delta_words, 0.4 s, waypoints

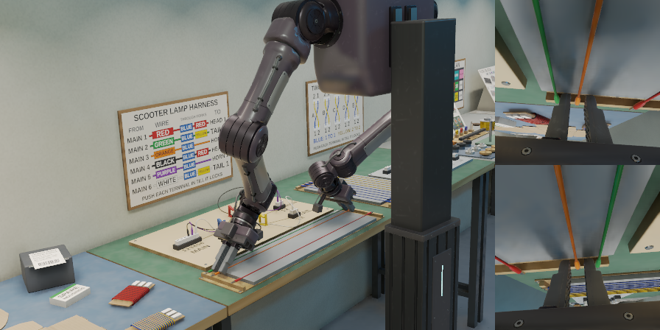R 301 635 1921, 48 70 53, -74 0 67, 15. L -106 636 1475, -48 70 -53, 74 0 -67, 15. Base. Camera 1442, -1 24 97, 100 5 0

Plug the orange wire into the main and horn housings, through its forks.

R down 3 tipaway 0 L down 3 tipaway 0 B500500500
